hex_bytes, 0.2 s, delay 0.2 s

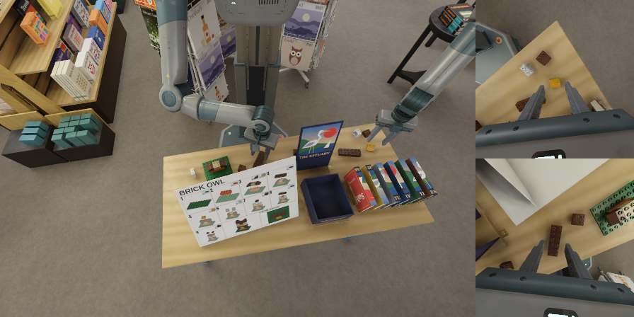R 53 844 460, -1 100 0, -90 -1 43, 52. L 582 840 517, 0 100 0, 94 0 -33, 52. Base. Camera 910, -5 88 47, 100 5 0

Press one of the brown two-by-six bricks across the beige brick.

8007F98DC800800800989800800800800800800987800800800
